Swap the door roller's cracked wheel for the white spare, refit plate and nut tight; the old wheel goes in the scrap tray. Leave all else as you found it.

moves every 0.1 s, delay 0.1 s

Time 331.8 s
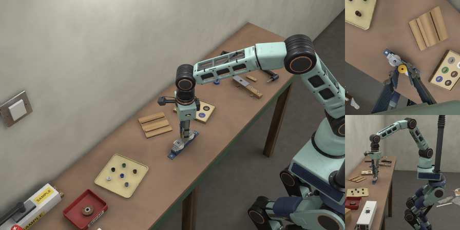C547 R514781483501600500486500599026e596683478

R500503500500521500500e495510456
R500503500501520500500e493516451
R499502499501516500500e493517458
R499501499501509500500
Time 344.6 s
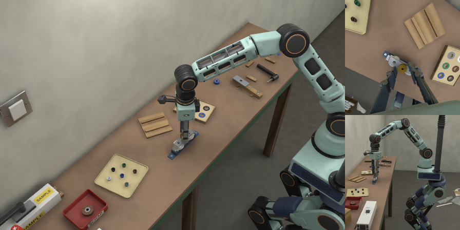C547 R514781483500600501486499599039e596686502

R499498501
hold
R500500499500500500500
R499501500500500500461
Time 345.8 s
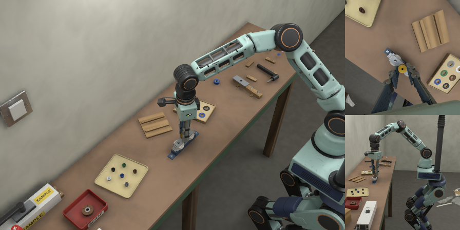C547 R514781483500600500473500596026e595692512

R500500500500552500500
R500500500500555500500
R500499501500556500500
R500499501500557500500
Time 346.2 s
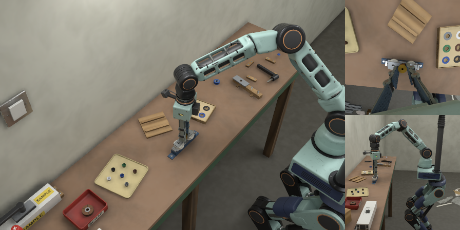C547 R514781483500600500540500592026e596689507

R500499501501556500500
R500499501501556501500
R500499501501556501500
R500499501500556500500
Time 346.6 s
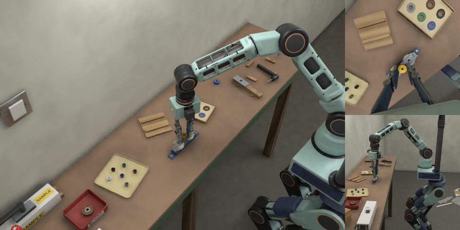C547 R514781483500600500595500530026e596686501

R500499501500556500500
R500499501501556500500
R500499501501556500500
R500499501501556501500
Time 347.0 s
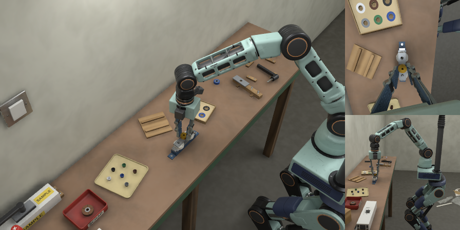C547 R513781483500600500585500448026e596684495

R500499501501555501500
R500499501500555500500
R500499501500557500500
R500499501501557500500
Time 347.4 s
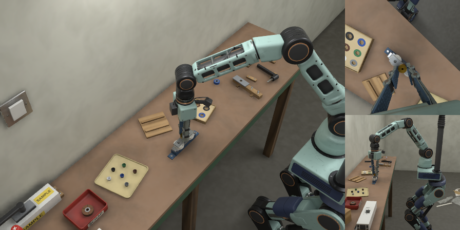C547 R513781483500600500518500402026e597683490

R500499501501556500500
R500498501500556501500
R500498501501556501500
R500498501501556500500
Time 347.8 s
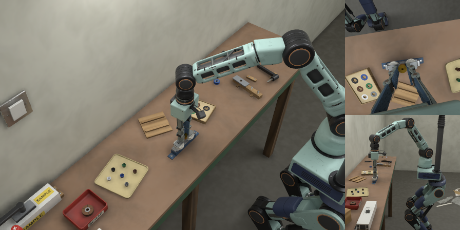C547 R513781483500600499437500422026e597682484

R500498501500556500500
R500498501500556501500
R500498500501556501500
R500498500501555500500
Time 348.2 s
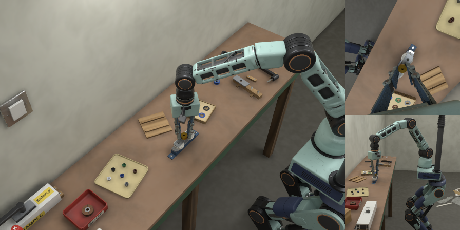C547 R514781483500600499400500496026e596682479

R500498501500555501500
R499498501500556501500
R499498501501557500500
R499498501501557500500
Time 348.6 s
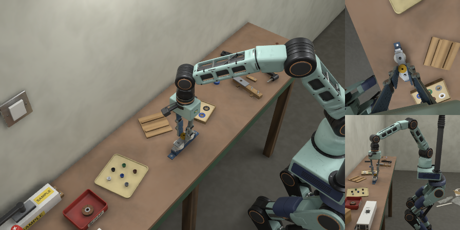C547 R514781483500600499423501564026e596683474

R499498501500547501500
R499498501501533501500
R499498501501524501500
R499498501500521500500e499504486
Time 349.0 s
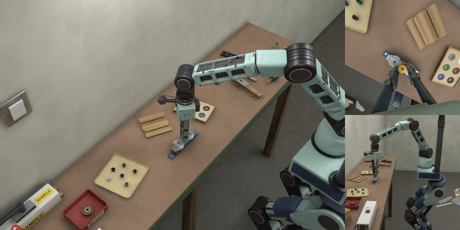C547 R514781483500600500488501599026e596684469

R500499501500521500500e495512467
R499498501501517501500e494516461
R499497501501509501500
hold
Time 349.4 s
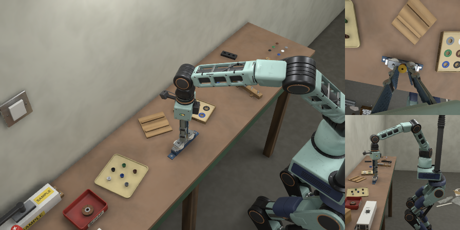C547 R514782483501600499523501597026e594688458

hold
R499497501501495500513
R499497501501488500500
R500499500501469500500
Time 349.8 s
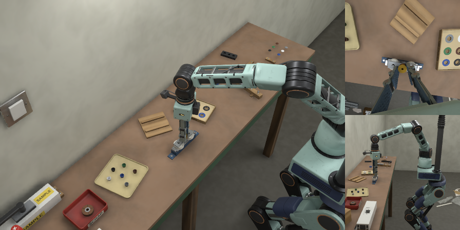C547 R513781483500600499523501597028e594689457

R500502499501450500500
R501501500500442500500e503494511
R501500500500441500500
R500500500500441500500
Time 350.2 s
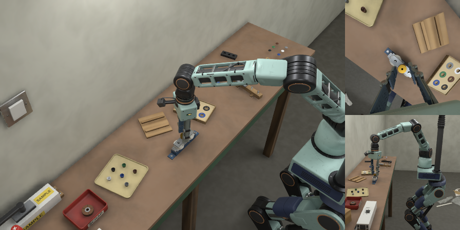C547 R513781483500600500470500595039e595686461

R500500500500441499500
R500500500500441499500
R500500499500440500500
R500500500500441500500
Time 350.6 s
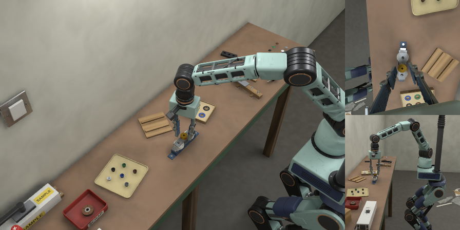C547 R513781484500600500407500536039e595684467

R501500500500440500500
R500500500500441500500
R500500500500442500500
R500500500501441499500
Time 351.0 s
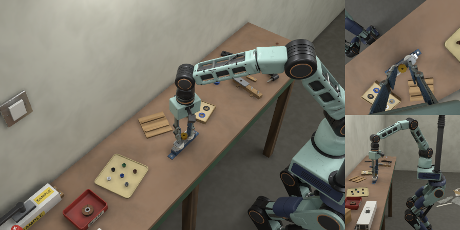C547 R513781483500600500414500450039e596683474

R500500500501441499500
R500500500500441500500e500499510
R500500501500440500500
R500500500500440499500
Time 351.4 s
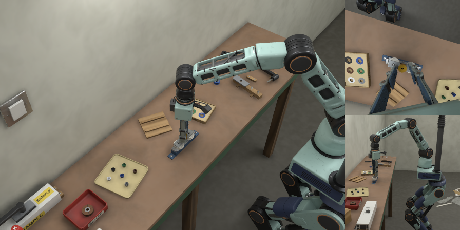C547 R513781483500600500496500400039e597682479

R500501500500442499500
R500501500500442500500
R501500500500441500500
R500500500500441499500
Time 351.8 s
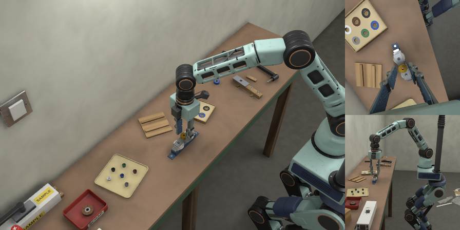C547 R513781483500600500568500427039e597682484

R500500500500441499500
R500500500500440500500
R501500500500441500500
R500500500500442499500e500502509
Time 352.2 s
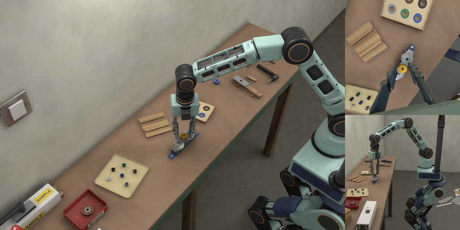C547 R513781483500600500598500519039e597683491

R500500500500441499500
R500500500500440500500
R500501500500443500500
R500500500500456500500
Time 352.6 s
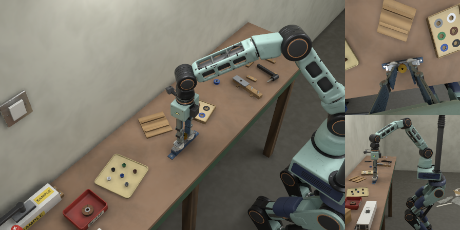C547 R514781483500600500556500583039e597684495

R500500499500471500500
R500500500500477500500
R501502499500478499500e497509521
R501502499500479499500e495521541
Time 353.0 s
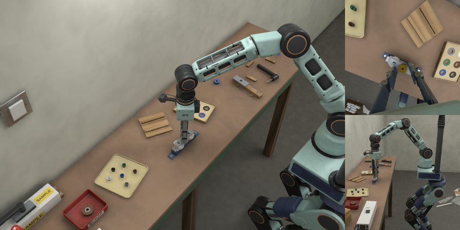C547 R514781483500600500495500600039e596685499

R499500502500485500500e496522539
hold
R500499498499499500500
R500500498
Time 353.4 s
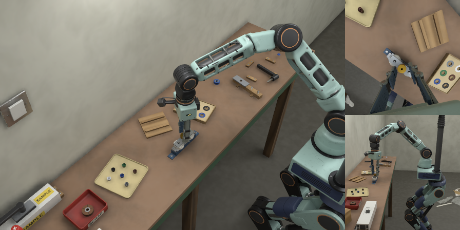C547 R513781484500600501473499596039e595692512

R500500500500500500461
hold
hold
hold
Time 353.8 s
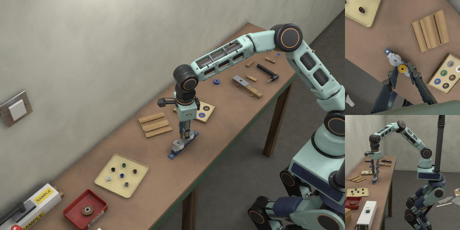C547 R514781483500600500473500596027e595692512

hold
hold
hold
R500500500500515500500
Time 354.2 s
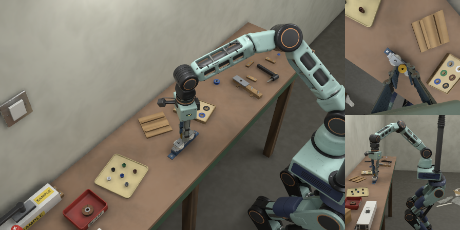C547 R514781483500600500473500596026e595692512

R500500500500538500500
R500500500500553500500
R500500500500556501500
R500500500500557501500
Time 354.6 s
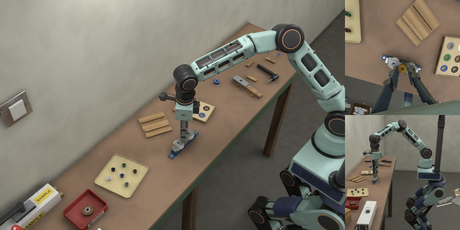C547 R514781483500600500521500598026e595690508

R500500500500558501500
R500500500500557500500
R500500501500557500500
R500500501500557501500
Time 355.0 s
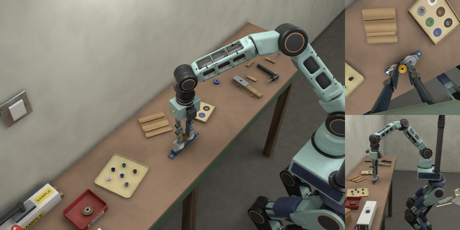C547 R514781483500600500583500556026e596687502

R500500501500558501500
R500500501501557500500
R500500501501557500500
R501500501501557501500
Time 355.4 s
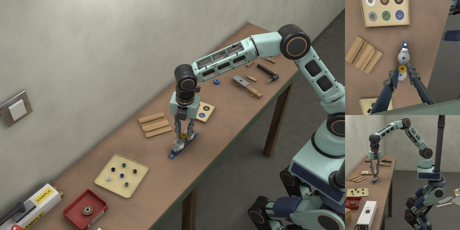C547 R513781483500600500593500463026e596685496

R501500501501558501500
R501500501500557500500
R501500501500557500500
R501500501500557500500
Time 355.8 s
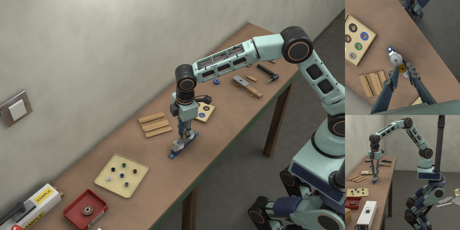C547 R513781483500600500532500405026e597683491

R501500500500557500500
R501500500500558500500
R501500500500557500500
R501500500500557500500
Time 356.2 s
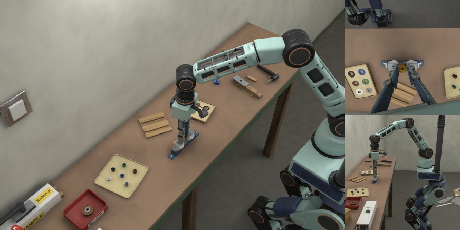C547 R513781483500600500449500414026e597682485

R501500500500556500500
R501500500500557500500
R501500500500558501500
R500500500500558501500
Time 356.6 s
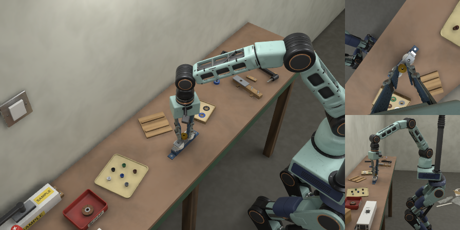C547 R513781483500600500404500472026e596682480

R500500500500558500500
R500500500500558500500
R500500500500558500500
R500500500500544500500
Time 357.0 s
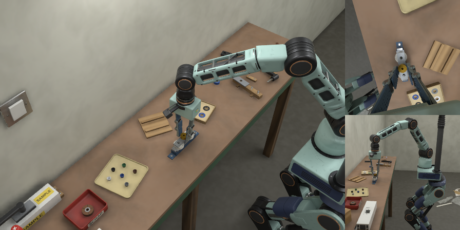C547 R514781483500600500416500555028e596683474

R499500500500520500500
hold
hold
R500500500500501500519
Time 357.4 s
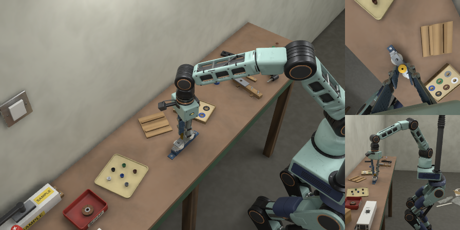C547 R514781483500600500452500588027e596683472

hold
hold
R500500500
hold
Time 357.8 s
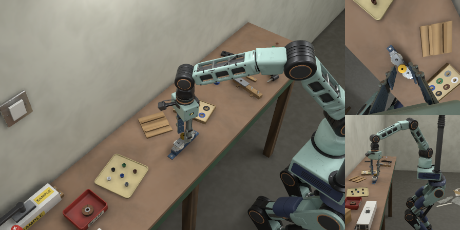C547 R514781483500600500453500588046e596683472

hold
R500485500
R500468500
R500453500
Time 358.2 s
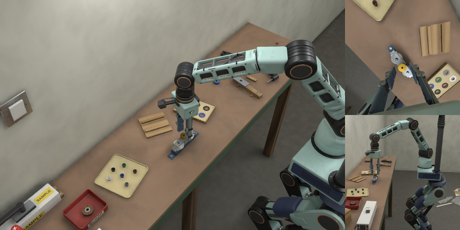C547 R514779483501600500453501588046e596683472

R501450499
R500457499
R500471500
R500486501
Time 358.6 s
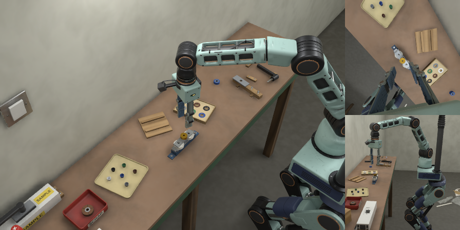C547 R514759483500600500453500588046e600680473

R500495500
hold
hold
hold
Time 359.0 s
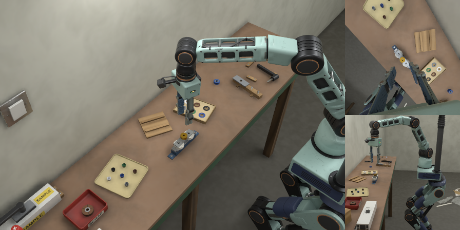C547 R514755483500600500453500588046e601679473

hold
hold
hold
hold
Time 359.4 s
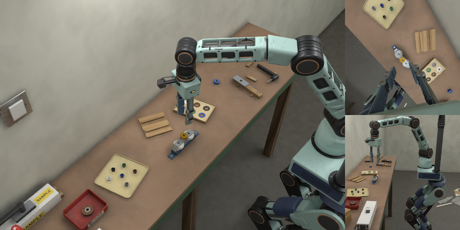C547 R514755483500600500453500588046e601680473

hold
hold
hold
hold
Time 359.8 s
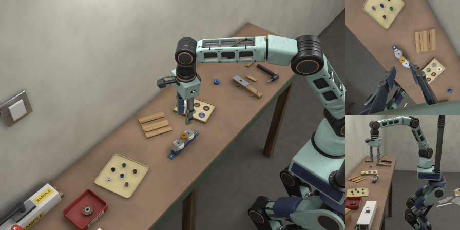C547 R514755483500600500453500588046e601680473

done
